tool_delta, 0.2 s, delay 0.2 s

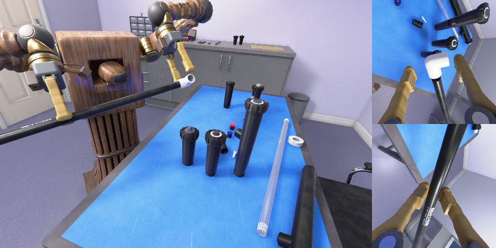R -277 213 383, 44 71 -55, 36 -70 -62, 20. L -3 156 590, 41 78 -48, 43 -63 -65, 70. Camera 418, 2 50 87, 100 -4 0

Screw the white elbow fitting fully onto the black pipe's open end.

R500500499500500500480 L515494486508495423500
